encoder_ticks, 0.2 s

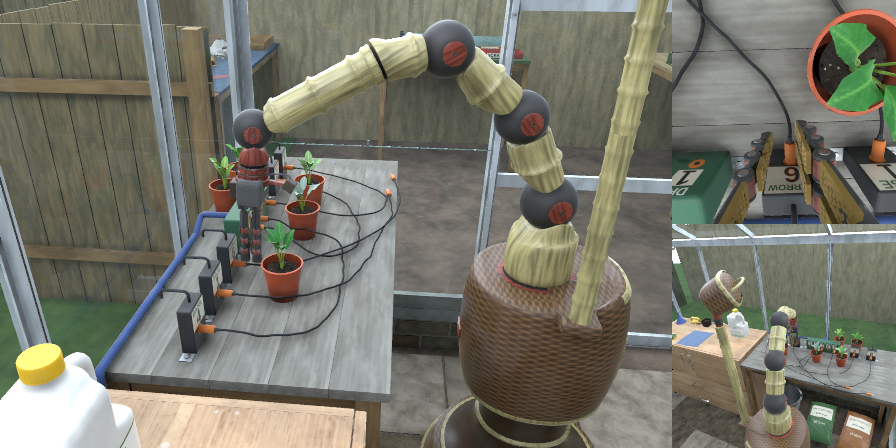R joints -16 25 15 76 -1 60 13, 690 182 71, 7 1 -100, -5 100 0, 27. Torso joints 60. Base. Camera 343 1242 691, 13 -88 -45, -99 -15 0
1871,2333,2218,2916,2042,2726,2192,27,60,0,0,2048

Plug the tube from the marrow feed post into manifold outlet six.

1898,2223,2256,3030,2040,2633,2197,52,60,0,0,2048
